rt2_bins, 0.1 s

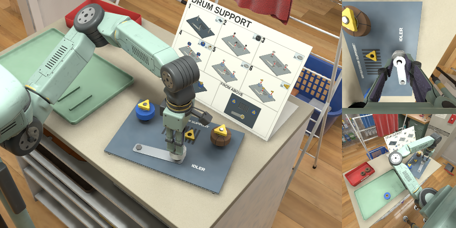R 499 -341 84, 0 0 -100, -96 -27 0, 29. Base. Camera -75 -801 980, 52 44 -73, 65 -76 0

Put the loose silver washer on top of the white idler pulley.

0 128 128 128 128 128 128 255 128 128 128
